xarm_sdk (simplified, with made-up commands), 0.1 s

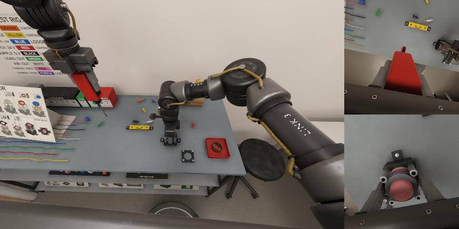R 491 42 920, 0 0 -100, 100 5 0, 67. L 460 311 1246, -1 0 -100, 4 -100 0, 42. Base. Camera 128 6 1520, 64 5 -76, 7 -100 0
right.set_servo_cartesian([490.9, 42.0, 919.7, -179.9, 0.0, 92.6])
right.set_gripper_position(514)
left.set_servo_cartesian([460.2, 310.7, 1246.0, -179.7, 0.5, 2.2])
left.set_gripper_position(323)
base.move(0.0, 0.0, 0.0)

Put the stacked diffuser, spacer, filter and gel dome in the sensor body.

right.set_servo_cartesian([489.9, 41.0, 949.1, -179.9, 0.0, 92.7])
left.set_servo_cartesian([459.8, 310.4, 1247.2, -179.7, 0.5, 2.2])
left.set_gripper_position(247)
